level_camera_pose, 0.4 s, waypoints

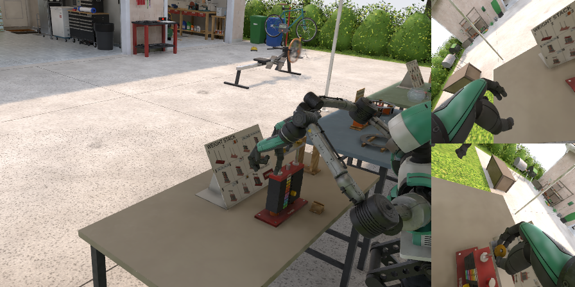R 300 590 1469, -1 100 0, -99 -1 -12, 24, tips 12 26 124, 25 64 125, 6 66 125, -10 43 56, -22 42 51. L 195 546 1174, 0 100 0, 91 0 -42, 48, tips 15 -15 124, 24 -78 126, 6 -78 125, -10 -41 66, -21 -39 60. Base. Camera 907, 2 37 93, 100 -5 0
R575647617499600500401499488024t500500500i500500500m500500500r500500500l500500500 L549637543500600500591500458048t500500500i500500500m500500500r500500500l500500500 B500500500

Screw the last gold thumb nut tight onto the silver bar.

R575647617499600500401499489044t503491500i500512500m500510500r500499504l500500503 Lt500501500
